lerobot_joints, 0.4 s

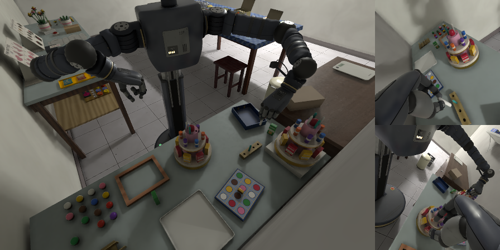R joints 75 72 -56 115 125 -88 -52, 380 -250 355, 0 0 -100, -18 98 0, 7, tips 15 31 125, 15 62 126, 6 44 74, -9 40 66, -21 39 60. L joints 80 54 -83 87 114 -64 -49, 549 224 220, -6 -2 -100, -26 97 0, 0, tips 15 -38 124, 16 -57 126, 7 -43 69, -10 -41 61, -22 -40 55. Torso joints 760. Base. Camera 936 -235 740, -66 21 -73, 35 94 -5
{"right_j1.pos": 75.3, "right_j2.pos": 71.8, "right_j3.pos": -55.7, "right_j4.pos": 115.3, "right_j5.pos": 125.1, "right_j6.pos": -88.4, "right_j7.pos": -52.1, "right_grip.pos": 7, "right_thumb_x.pos": 15.1, "right_thumb_y.pos": 31.2, "right_thumb_z.pos": 124.5, "right_index_x.pos": 15.4, "right_index_y.pos": 62.5, "right_index_z.pos": 125.9, "right_middle_x.pos": 6.5, "right_middle_y.pos": 43.7, "right_middle_z.pos": 74.3, "right_ring_x.pos": -9.5, "right_ring_y.pos": 40.4, "right_ring_z.pos": 66.0, "right_little_x.pos": -20.9, "right_little_y.pos": 38.7, "right_little_z.pos": 59.6, "left_j1.pos": 79.5, "left_j2.pos": 54.3, "left_j3.pos": -82.8, "left_j4.pos": 87.1, "left_j5.pos": 113.6, "left_j6.pos": -64.3, "left_j7.pos": -48.6, "left_grip.pos": 0, "left_thumb_x.pos": 15.2, "left_thumb_y.pos": -37.5, "left_thumb_z.pos": 124.4, "left_index_x.pos": 16.4, "left_index_y.pos": -57.1, "left_index_z.pos": 126.0, "left_middle_x.pos": 6.6, "left_middle_y.pos": -43.4, "left_middle_z.pos": 68.9, "left_ring_x.pos": -9.5, "left_ring_y.pos": -41.1, "left_ring_z.pos": 61.1, "left_little_x.pos": -21.7, "left_little_y.pos": -40.1, "left_little_z.pos": 55.4, "t1.pos": 759.7, "forward.pos": 0.0, "left.pos": 0.0, "turn_left.pos": 0.0}

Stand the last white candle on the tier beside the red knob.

{"right_j1.pos": 75.3, "right_j2.pos": 71.8, "right_j3.pos": -55.7, "right_j4.pos": 115.3, "right_j5.pos": 125.1, "right_j6.pos": -88.4, "right_j7.pos": -52.1, "right_grip.pos": 7, "right_thumb_x.pos": 15.1, "right_thumb_y.pos": 31.3, "right_thumb_z.pos": 124.5, "right_index_x.pos": 15.3, "right_index_y.pos": 62.5, "right_index_z.pos": 125.9, "right_middle_x.pos": 6.5, "right_middle_y.pos": 43.8, "right_middle_z.pos": 74.7, "right_ring_x.pos": -9.5, "right_ring_y.pos": 40.5, "right_ring_z.pos": 66.0, "right_little_x.pos": -20.6, "right_little_y.pos": 38.6, "right_little_z.pos": 59.6, "left_j1.pos": 88.6, "left_j2.pos": 52.2, "left_j3.pos": -85.6, "left_j4.pos": 97.6, "left_j5.pos": 108.9, "left_j6.pos": -59.6, "left_j7.pos": -19.7, "left_grip.pos": 0, "left_thumb_x.pos": 16.0, "left_thumb_y.pos": -43.2, "left_thumb_z.pos": 122.8, "left_index_x.pos": 17.1, "left_index_y.pos": -52.0, "left_index_z.pos": 124.5, "left_middle_x.pos": 6.5, "left_middle_y.pos": -43.4, "left_middle_z.pos": 68.7, "left_ring_x.pos": -9.6, "left_ring_y.pos": -41.2, "left_ring_z.pos": 60.9, "left_little_x.pos": -21.5, "left_little_y.pos": -40.2, "left_little_z.pos": 55.4, "t1.pos": 759.1, "forward.pos": 0.0, "left.pos": 0.0, "turn_left.pos": 0.0}
